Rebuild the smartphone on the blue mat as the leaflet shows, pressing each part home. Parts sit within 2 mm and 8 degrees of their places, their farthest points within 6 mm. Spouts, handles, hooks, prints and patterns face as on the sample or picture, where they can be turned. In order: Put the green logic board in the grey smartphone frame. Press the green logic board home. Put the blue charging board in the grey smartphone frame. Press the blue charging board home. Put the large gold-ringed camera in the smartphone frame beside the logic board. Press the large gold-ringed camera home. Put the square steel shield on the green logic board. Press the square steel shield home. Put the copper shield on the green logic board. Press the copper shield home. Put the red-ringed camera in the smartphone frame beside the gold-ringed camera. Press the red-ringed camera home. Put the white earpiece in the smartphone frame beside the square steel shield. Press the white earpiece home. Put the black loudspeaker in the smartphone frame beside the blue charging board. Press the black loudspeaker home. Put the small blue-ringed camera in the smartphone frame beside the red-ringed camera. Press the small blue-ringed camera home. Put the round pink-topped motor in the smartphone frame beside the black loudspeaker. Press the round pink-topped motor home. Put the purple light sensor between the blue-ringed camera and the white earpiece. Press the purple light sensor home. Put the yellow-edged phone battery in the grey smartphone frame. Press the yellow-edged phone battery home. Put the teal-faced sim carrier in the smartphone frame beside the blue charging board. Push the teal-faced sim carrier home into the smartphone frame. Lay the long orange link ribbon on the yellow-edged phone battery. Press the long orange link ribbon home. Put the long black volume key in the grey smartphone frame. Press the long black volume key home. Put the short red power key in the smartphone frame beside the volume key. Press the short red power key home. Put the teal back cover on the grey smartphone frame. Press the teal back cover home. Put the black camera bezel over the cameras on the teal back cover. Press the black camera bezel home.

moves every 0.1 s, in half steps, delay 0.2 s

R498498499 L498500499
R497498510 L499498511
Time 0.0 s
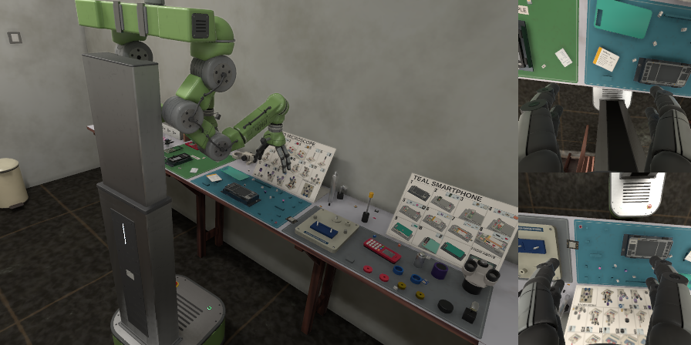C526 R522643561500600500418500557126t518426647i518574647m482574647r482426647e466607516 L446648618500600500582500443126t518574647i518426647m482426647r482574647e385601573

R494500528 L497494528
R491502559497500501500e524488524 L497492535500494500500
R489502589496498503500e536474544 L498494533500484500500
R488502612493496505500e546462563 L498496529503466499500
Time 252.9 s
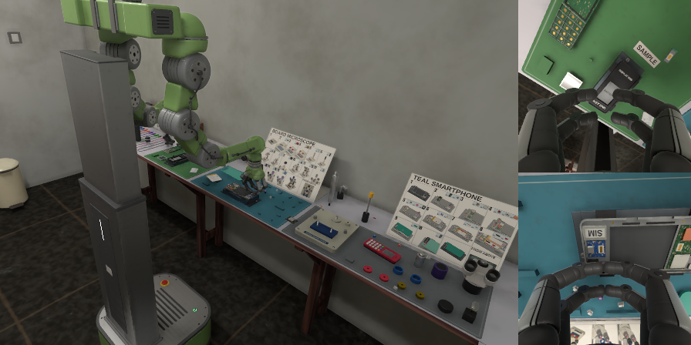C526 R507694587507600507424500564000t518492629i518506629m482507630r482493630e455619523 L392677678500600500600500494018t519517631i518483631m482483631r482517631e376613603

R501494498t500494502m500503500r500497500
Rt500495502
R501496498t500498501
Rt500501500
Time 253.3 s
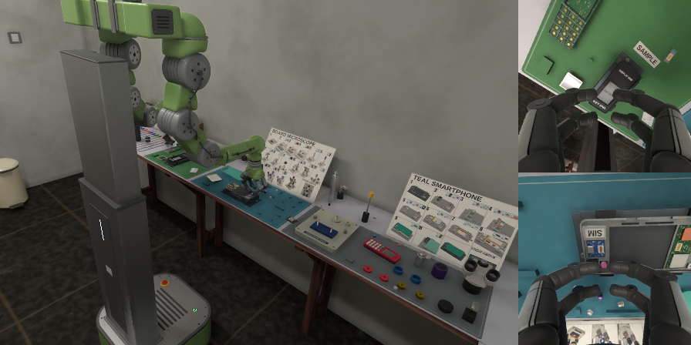C526 R507694587506600507424500565012t518486630i518514631m482514631r482485631e455618523 L392677678500600500600500494018t519517631i518483631m482483631r482517631e376613603

hold
Rt500504499i500497500m500497500r500503500
R500498500493500505500t500506500i500495500m500495500r500505500
R502500501488500510500
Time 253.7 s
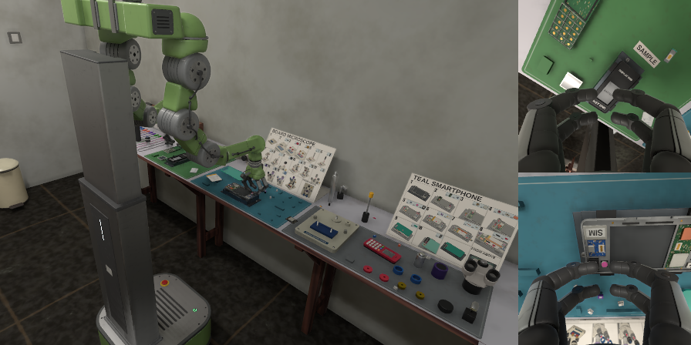C526 R507693587507600507424500564013t518485631i518514631m482514630r482485631e455618523 L392677678500600500600500494018t519517631i518483631m482483631r482517631e376613603

R504500502491500509500t500504500i500495500m500495500r500505500
Rt500504500i500495500m500495500r500505500
R499502497i500495500m500495500r500505500
R499506497t500504500m500496500r500504500
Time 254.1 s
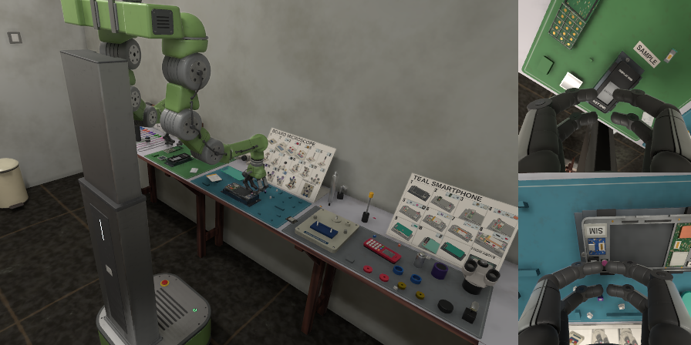C526 R508694587502600501423500564002t518491631i518509631m482509631r482491631e458617527 L392677678500600500600500494018t519517631i518483631m482483631r482517631e376613603

R497518496t500501499i500498499m500498499r500502499
R497530494t500503497i500493496m500493496r500507496
R495530493t500506497i500489494m500489493r500511493
Rt500507498i500487494m500487492r500513492
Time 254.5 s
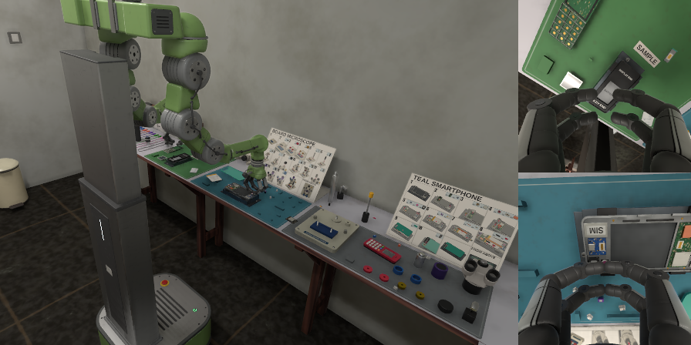C526 R508695587502600502424500564000t518493629i518506630m482507631r482493631e459617528 L392676678500600500600500494018t519517631i518483631m482483631r482517631e376613603

Ri500488495
hold
R495518493i500489496m500488492r500512492
R497490494t500503501i500494498m500493495r500507495
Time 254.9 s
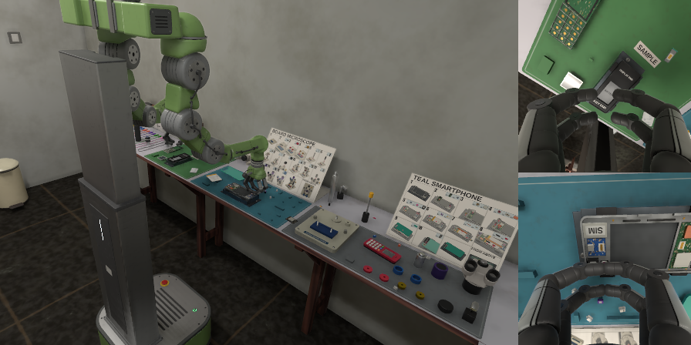C526 R508695588502600501424500564000t518494627i518505627m482506630r482494630e459617528 L392677678500600500600500494018t519517631i518483631m482483631r482517631e376613603

R501460498t500496502i500503501m500503498r500498498
R526448519504500497500t500490502i500511501m500510500r500490500
R548460537506502494500t500490502i500511501m500510501r500490501
R564486550508504493500
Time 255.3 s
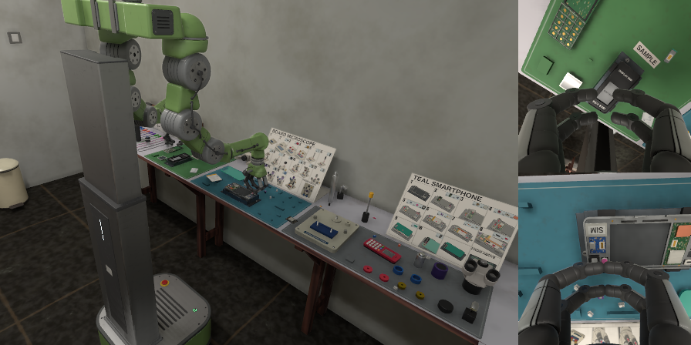C526 R508690588501600501423500564000t518492629i518506629m482507629r482493629e459617528 L392677679500600500600500494018t519517631i518483631m482483631r482517631e376613603

R567508554508506493500
R554522542507504495500t500500499
R535526528t500501500i500499500
R515522510t500501500i500499500
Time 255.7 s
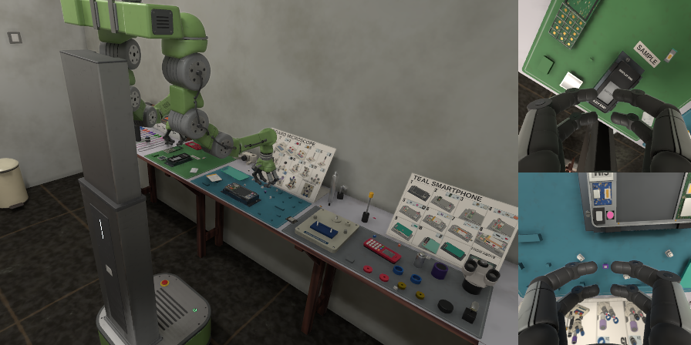C526 R521689598506600506425500567017t518483631i518516630m482515631r482484631e466614536 L392677678500600500600500494018t519517631i518483631m482483631r482517631e376613603

R504512502
R499506497
R499502497501500498500
R499502497
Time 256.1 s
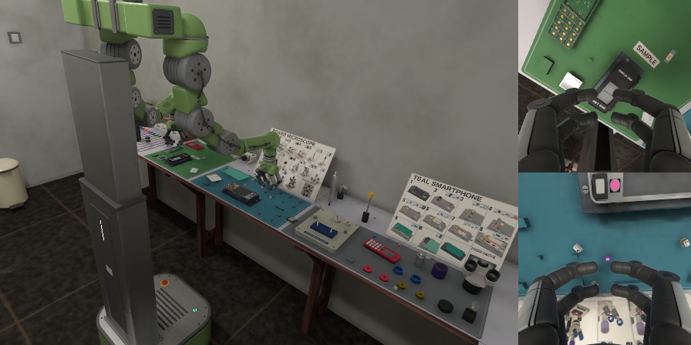C526 R524693601506600507425500567015t518484631i518515630m482516631r482484631e470613540 L392677678500600500600500494018t519517631i518483631m482483631r482517631e376613603

hold
R500500500
hold
hold
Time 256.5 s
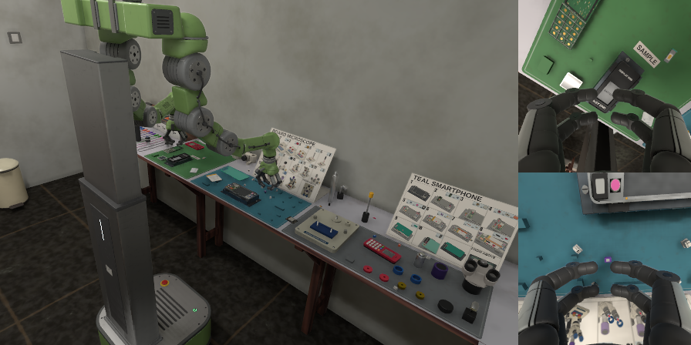C526 R524694601507600507425500567015t518484631i518515630m482516631r482484631e470613540 L392677678500600500600500494018t519517631i518483631m482483631r482517631e376613603

hold
R497506501500498500500
R497514505500496500500
R496520507500496500500
R495520504500496500500
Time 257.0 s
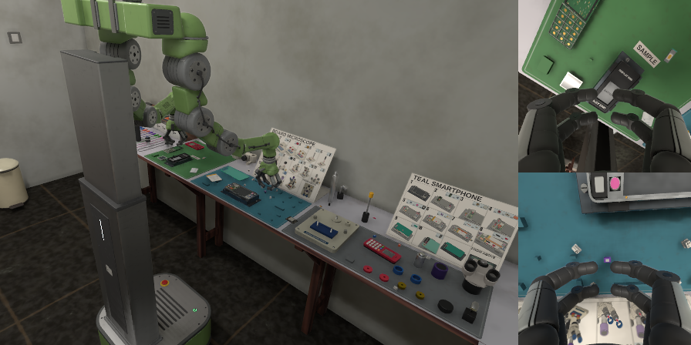C526 R524694601507600507425500566015t518484631i518515630m482516631r482484631e470613540 L392677678500600500600500494018t519517631i518483631m482483631r482517631e376613603

R496516503
R498512499
hold
R499500497
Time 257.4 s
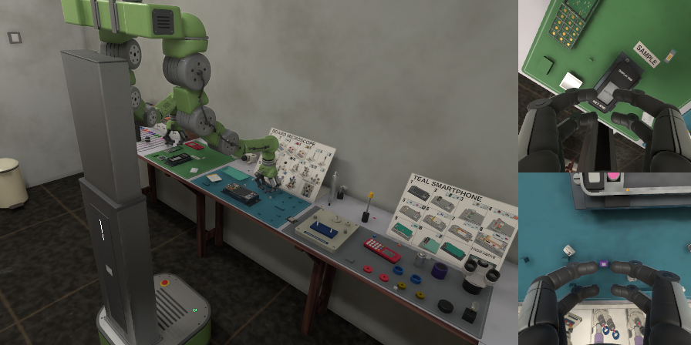C526 R523699603507600507423501564015t518484631i518515630m482516631r482484631e471613542 L392677678500600500600500494018t519517631i518483631m482483631r482517631e376613603

R499500497
R499500497
Rt500503500i500498500m500497500r500503500
Rt500505500i500495500m500495500r500505500
Rm500495500r500505500
Rt500504500i500495500m500495500r500505500
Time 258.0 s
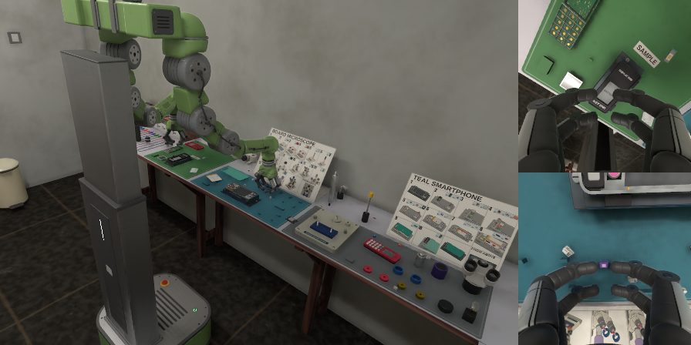C526 R523699603507600507423501564014t518485631i518515630m482515631r482485631e471613542 L392677678500600500600500494018t519517631i518483631m482483631r482517631e376613603

Rt500504500i500495500m500495500r500505500
Rt500498500i500501500m500495500r500505500
Rm500495500r500505500
Rt500501498i500496498m500498498r500502498
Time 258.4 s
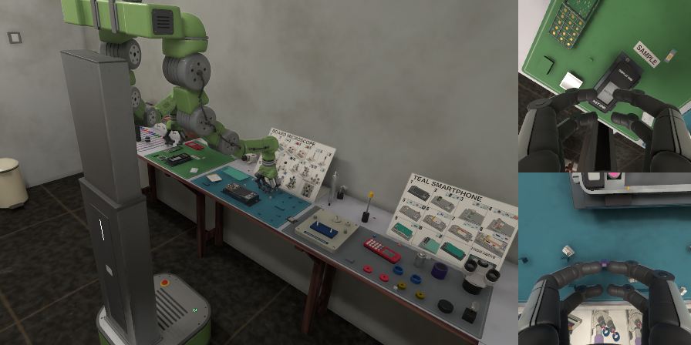C526 R523699603507600507423501564006t518489631i518511631m482510631r482490631e471613542 L392677678500600500600500494018t519517631i518483631m482483631r482517631e376613603

Rt500505498i500493497m500496497r500504497
Rt500506498i500492497m500495496r500505496
Rt500505498m500496497r500504497
Ri500492496m500496497r500504497
